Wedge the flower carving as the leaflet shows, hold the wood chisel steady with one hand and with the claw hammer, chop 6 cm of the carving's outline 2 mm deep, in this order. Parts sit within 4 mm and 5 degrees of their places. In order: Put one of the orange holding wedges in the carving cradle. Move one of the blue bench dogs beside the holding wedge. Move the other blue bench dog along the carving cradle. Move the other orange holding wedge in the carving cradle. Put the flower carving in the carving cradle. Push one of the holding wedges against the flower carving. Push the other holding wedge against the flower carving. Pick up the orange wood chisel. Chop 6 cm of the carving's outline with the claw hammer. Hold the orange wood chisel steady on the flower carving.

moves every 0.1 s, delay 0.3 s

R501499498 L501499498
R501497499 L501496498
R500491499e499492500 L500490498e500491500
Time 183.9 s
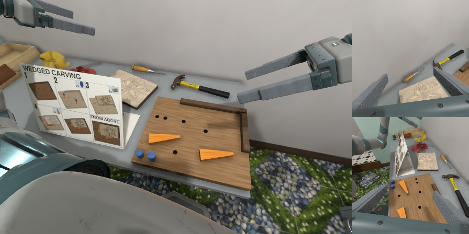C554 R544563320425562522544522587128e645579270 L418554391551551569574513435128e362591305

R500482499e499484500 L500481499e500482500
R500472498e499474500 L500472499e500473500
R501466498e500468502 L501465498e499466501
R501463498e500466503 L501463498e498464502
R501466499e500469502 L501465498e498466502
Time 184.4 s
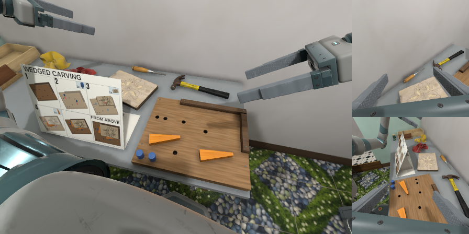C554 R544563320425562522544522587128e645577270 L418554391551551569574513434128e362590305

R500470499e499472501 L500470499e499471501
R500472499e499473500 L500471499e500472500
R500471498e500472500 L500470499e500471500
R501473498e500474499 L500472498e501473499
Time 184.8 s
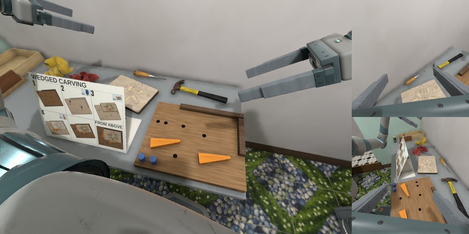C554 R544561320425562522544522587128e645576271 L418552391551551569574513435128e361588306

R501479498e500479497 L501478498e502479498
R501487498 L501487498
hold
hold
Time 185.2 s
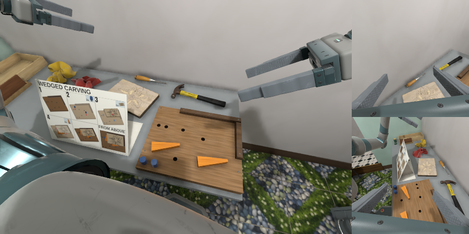C554 R544562320425562522544522587128e645578270 L418553391551551569574513434128e361590305

hold
hold
hold
hold
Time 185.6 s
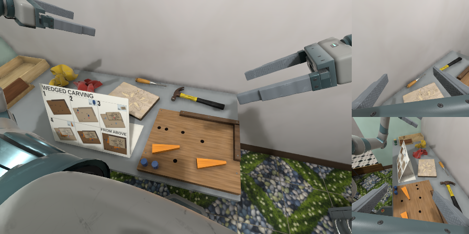C554 R544563320425562522544522587128e645579270 L418554391551551569574513435128e362591305

B496500502
B486501506
B473502511
B461503516
R497497494 B451503520
B442503524
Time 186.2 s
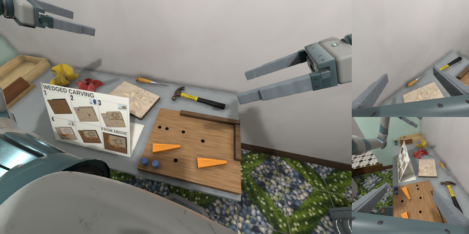C554 R543563319425562522544523587128e643578267 L417555390551552568574513434128e359591301

B436503527
B433503528
B433503528
B435503527
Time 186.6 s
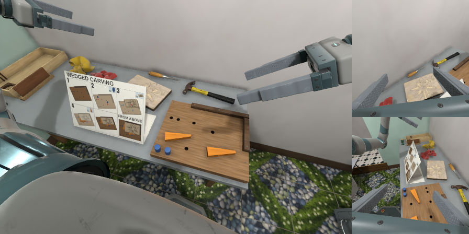C554 R543563319425563522544522587128e643579268 L417554390551551569574513434128e359591300

B441503525
B448503522
B458503518
B469502513
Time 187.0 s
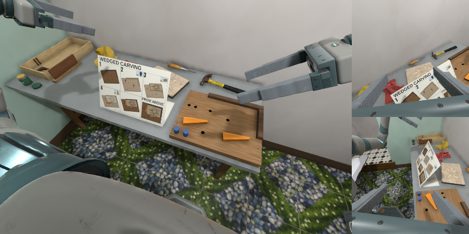C554 R544563320425563522544522587128e646579270 L418554391552551569574513435128e362591306

B482502508
hold
hold
hold
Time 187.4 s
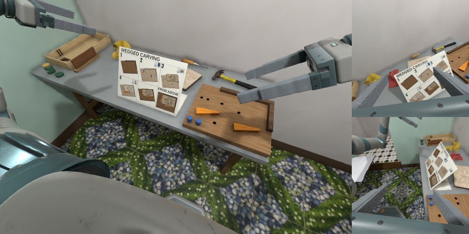C554 R544563321425563522544522587128e645579271 L418554391552551569574513435128e362591305

hold
hold
hold
hold
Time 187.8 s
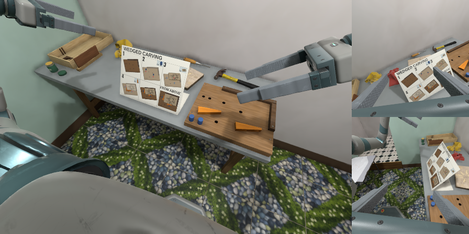C554 R544563320425562522544523587128e645579269 L418555391551552568574513434128e361591304

hold
hold
hold
hold
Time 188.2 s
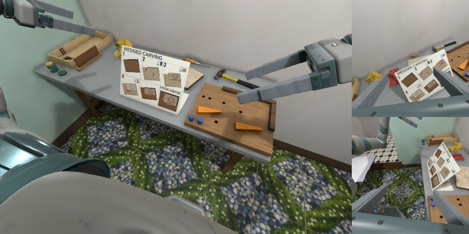C554 R544563320425562522544522587128e645579270 L418554391551551569574513435128e362591305

R501502500499503499500 L501498499499499499500
R503507502497506498500 L503499500498499498500
R506516506493512495500 L506499503497497497500
R508523510490517493500 L509499505495496495500
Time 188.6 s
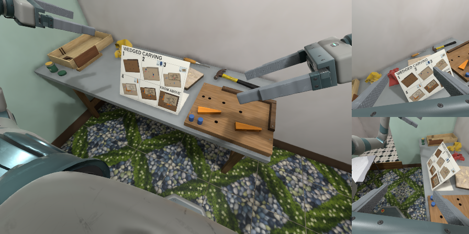C554 R544563320425563522545522587128e645579270 L418554391551551569575513435128e362591305

R510529512487522490500 L512498508492494492500
R512532514486525489500 L514498510490493490500
R513533514485526489500 L516498511489491489500
R513534514485527489500 L518499512489490488500
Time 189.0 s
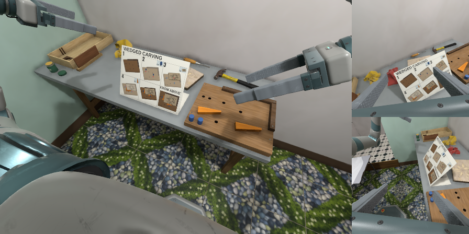C554 R545568323432568526556526578128e646576270 L419554392551552568577507437128e361589306

R514533514486527489500 L519500513488490488500
R515532513487528488500 L520502513488489489500
R516531513488528489500 L521505514488489490500
R517529513490529489500 L522508514488488491500
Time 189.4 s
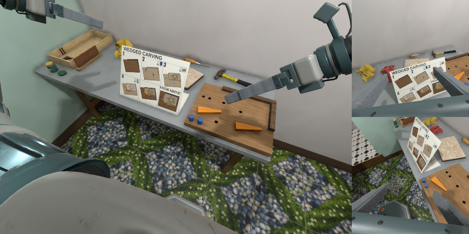C554 R549579328449580531579529555128e644572274 L424554396551554567583490444128e360583308

R519527513493529490500 L523512514488487492500
R521525513495529490500 L523515513488487494500
R519520511497525491500e493493511 L520516509491489496500
R516515508499520493500e495489508 L516515506493491498500
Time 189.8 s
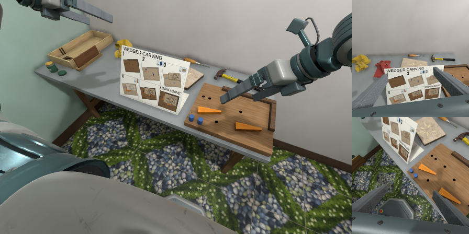C554 R554589332470590532594523524128e641569279 L431556401549558565587474457128e358573309

R512511506500516494500e498485506 L513514503495493500500
R511509505500513495500e498488505 L511513503496494500500
R511509505500513496500e497490505 L510514502497494501500
R516512506500514495500e499490503 L511519501497494502500
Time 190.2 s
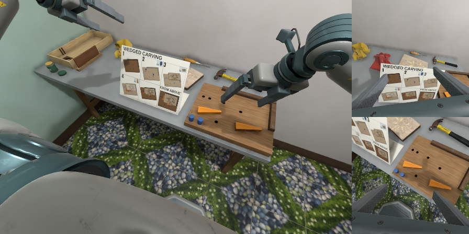C554 R559596336487593535599515497128e639566281 L437562405544563564590466472128e356560309

R520516507501516494500e501488501 L514524500497494503500e510410495
R526521509502516493495e502493499 L518530499496494504500e519422506
R538531511504515492500e508505490 L520537497497494506500e525437516
R548539512505511492471 L521543493498495509500
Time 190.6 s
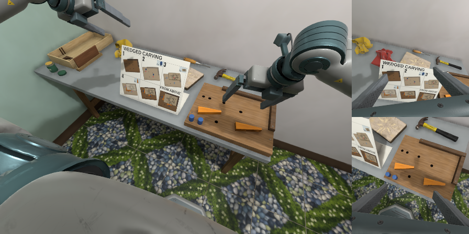C554 R564600339499593536598509480128e639562283 L441568407537566565592467481128e354535305

R553542508505502493500 L519547489499496510500
R551541501505492495470 L518548485500498511500
R547537495504483498500 L515548481501499511500
R542533490504478499484 L513546478502501511500
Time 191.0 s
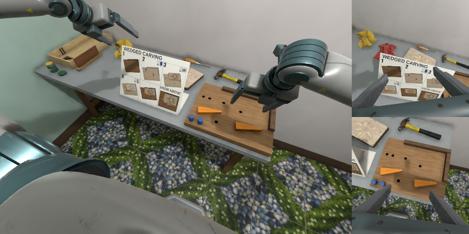C554 R574610343511592539595503467094e643566277 L446579406529570565595473487128e362518310

R541529487505475500500 L510546474502502510500
R539524485508474500497 L508545472501504510500
R539519482511473501500 L507543471501504509500
R538514480513472501500e526497415 L506540471501505508500
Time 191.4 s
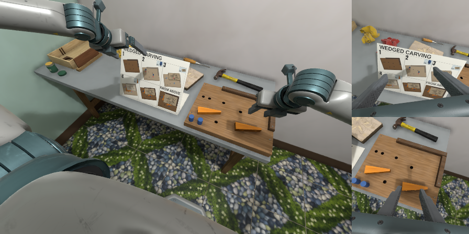C554 R590623342505589545599501488049e653571259 L450597400518573566598486488128e367517319

R537510478514473501500 L505535473501504507500e514508519
R533507479514475501500 L503529477501504506500
R526504482511480501500 L502521484
R518502488509486501500 L502514489500502503500
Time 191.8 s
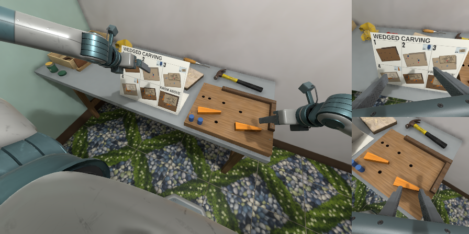C554 R602629337489583554598502518046e662571233 L452610392514574566599496483128e370521325

R510500493505492501500
hold
hold
hold
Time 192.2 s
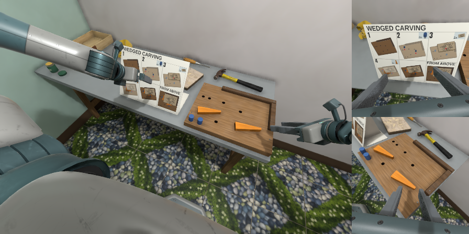C554 R609630333478577559594500535046e665569218 L453616388513574566598500481128e373522328

hold
hold
hold
R499499499 L499499498
hold
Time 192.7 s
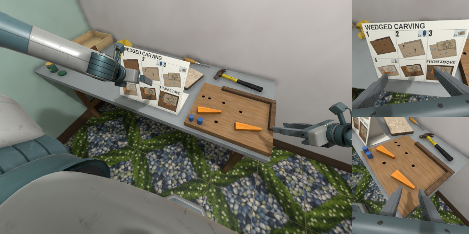C554 R610630332476577560593500537046e665569217 L453616388513574566598500481128e373522328

R499498498
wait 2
R500499499
hold
L497499498
L490501495497501500500
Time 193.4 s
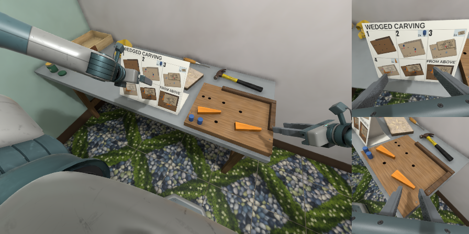C554 R610630332477577560593500537046e665569216 L453616387513574566598500481128e373522328

L483503492494502499500
L478504489491503498500e472513471
L476506488490504498500e468517467
L475506487489504498500e470521467
L476506487489504498500e474522469
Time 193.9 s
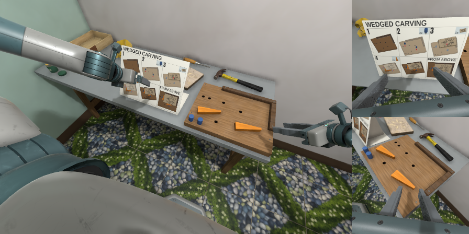C554 R610630332476577560593500537046e665569216 L448617385515578560598498479128e367524323

L478506486489505497500
L483508482488509495500
L487509478487513491500
L499507477489516487500
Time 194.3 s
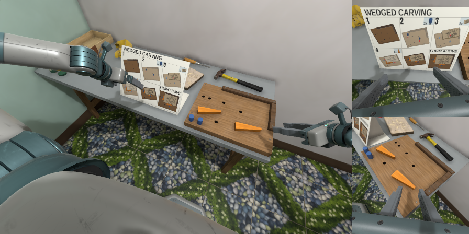C554 R610630332476577560593500537046e665569216 L442619382519584551597493475128e358531312

L514504478493518483500
L527501480496519481500e498499496
L534500482498520479500e488531494
L539499482499521479500e482556493
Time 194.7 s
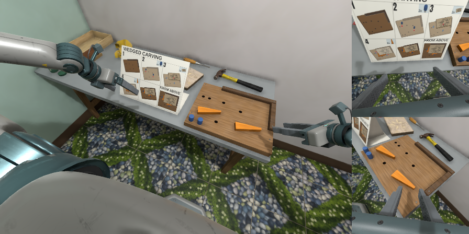C554 R610630332476577560593500537046e665569217 L442622374540585535588475459128e358521306

L547498481500522477500
L556494480501524476500
L565491481502524475500
L573487483504524475500
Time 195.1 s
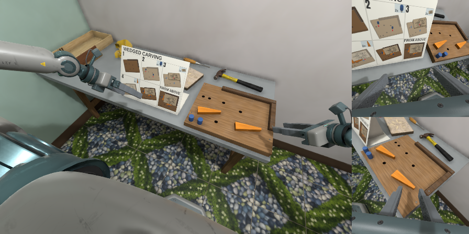C554 R610630332476577560593500537046e665569217 L452623370562575524572459444128e354533304

L580484485505524475500
L585482486506523475497
L589480486507522477500
L592480485507521479492
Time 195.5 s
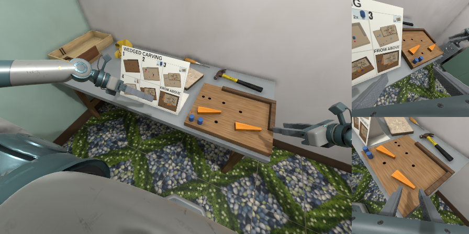C554 R610630332477577560593500537046e665569217 L477619364585552504538444426128e355559308

L593481484507520483500
L593484482507518486486
L592487480507517491500
L591491478507516495483
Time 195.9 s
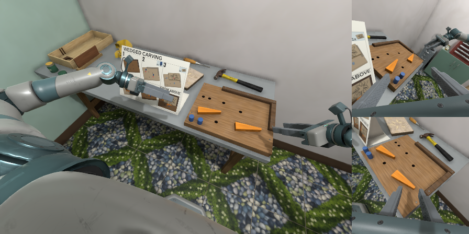C554 R610630332477577560593500537046e665569216 L506614360594532486507445416104e370590319

L590493475507514499500
L588496474507513502486
L585500475508512504500
L580506478510511507491
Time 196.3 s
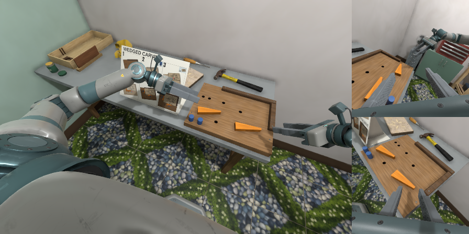C554 R610630332477577560593500537046e665569216 L535611354592528472488452413073e395605333

L574513483512509509500
L567521487515507512495
L560530492518505514500
L552539497520504516500
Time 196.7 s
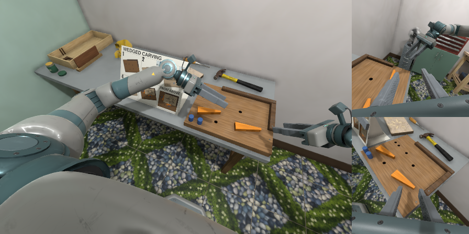C554 R610630332477577560593500537046e665569216 L558613348586536464481458411063e421607345

L545546502523502518500
L538552506525501520500
L533553509526500520500
L528549510524500519500
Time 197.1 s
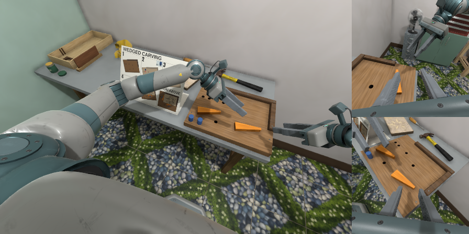C554 R609630332477577560593500537046e664569216 L578626347575559470481476405058e442602352

L521537508519500515500
L514525506513500510500
L506513503508499506500
hold
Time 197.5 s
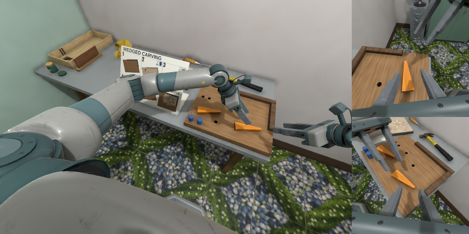C554 R609630332476577560593500537046e664569216 L586640350562577485483494402058e459597354

hold
hold
hold
L499503499
